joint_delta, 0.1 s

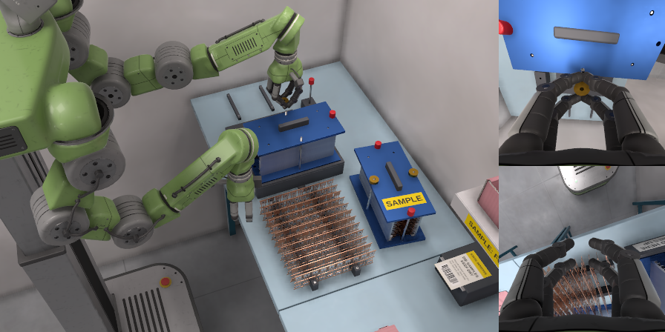R joints -8 -36 72 82 106 164 41, 393 -159 115, 0 -1 -100, 31 95 -1, 21, tips 18 -18 147, 18 18 146, -18 18 146, -18 -18 147. L joints -11 27 63 23 120 148 135, 612 94 223, -1 0 -100, -100 -7 1, 0, tips 19 6 147, 18 -5 147, -18 -6 146, -18 5 146. Torso joints 782. Base. Camera 163 -972 1278, 20 62 -76, 94 -33 -3

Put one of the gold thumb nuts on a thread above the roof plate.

R500500500500500500500501t500499500i500500501m500500501r500500500 L493506472525493509569500t500486493i500521488m500519490r500481490 B500500500
